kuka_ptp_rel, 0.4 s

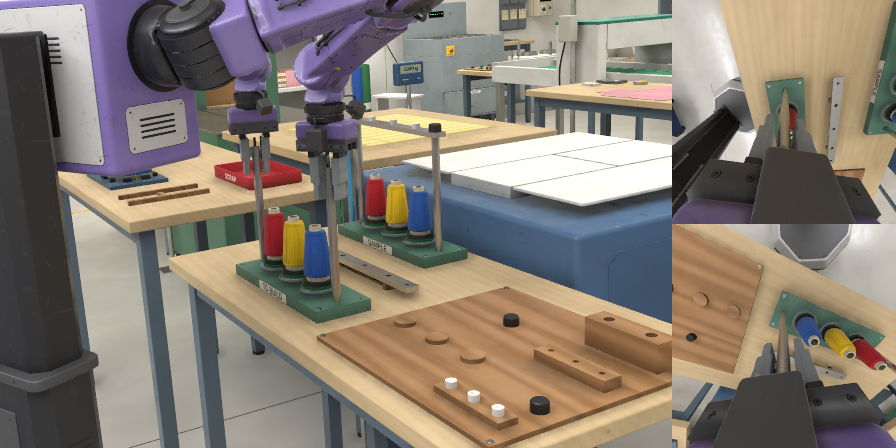R joints 118 53 48 127 -65 -77 -99, 394 -195 213, 0 0 -100, -14 99 0, 28. L joints 118 13 42 90 -37 -64 117, 523 85 213, 0 0 -100, 74 -67 -1, 28. Torso joints 838. Base. Camera -784 -1088 534, 77 58 -25, 59 -81 -6

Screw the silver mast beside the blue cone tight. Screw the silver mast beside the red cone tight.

R: PTP_REL {A1 0.25, A2 -0.01, A3 -0.11, A4 0.03, A5 0.25, A6 -0.08, A7 -1.29}
R: GRIP(0.5)
L: PTP_REL {A1 0.04, A2 -0.02, A3 -0.07, A4 0.05, A5 -0.08, A6 0.08, A7 1.19}
L: GRIP(0.3)
